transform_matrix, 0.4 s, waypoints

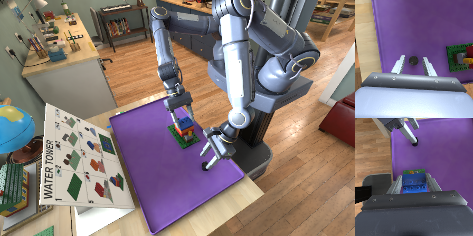R 477 80 111, 1 55 -83, 100 -1 0, 62. L 490 257 63, 46 -11 -88, -23 -97 0, 47. Base. Camera 726 533 625, -31 -66 -69, -87 48 -7
right matrix: 0.003 1.000 0.007 0.477 0.833 -0.007 0.554 0.080 0.554 0.004 -0.833 0.111; gripper: 0.062
left matrix: 0.858 -0.225 0.462 0.490 -0.197 -0.974 -0.108 0.257 0.475 0.002 -0.880 0.063; gripper: 0.047
base: 0.000 0.000 0.000

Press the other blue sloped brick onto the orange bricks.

right matrix: 0.006 1.000 0.004 0.477 0.842 -0.007 0.540 0.080 0.540 0.000 -0.842 0.103; gripper: 0.051
left matrix: 0.858 -0.214 0.467 0.490 -0.190 -0.977 -0.098 0.257 0.477 -0.004 -0.879 0.062
base: 0.000 -0.001 0.000
